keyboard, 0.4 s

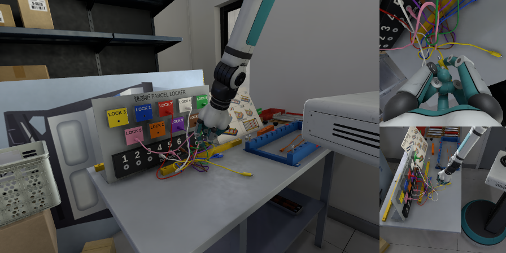R 41 239 643, -28 91 32, 49 42 -77, 25, tips 0 17 120, 13 -1 146, -15 -21 75, 12 -15 97, -11 0 145. Base. Camera 386, -2 27 96, 100 7 0

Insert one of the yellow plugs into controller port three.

> a44 r4 s20 q27 j4 z7
